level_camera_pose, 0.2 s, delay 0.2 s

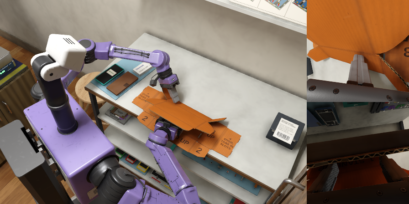R 94 1111 808, 39 42 82, -90 0 43, 90. L 107 1077 909, 38 79 -48, -50 61 62, 0. Base. Camera 1131, 0 77 64, 100 0 0
R523778452539542582410500543090 L527769477538579452450561562000 B500500500

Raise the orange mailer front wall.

R524781452538545581410500543090 L526764486552555435466584543000
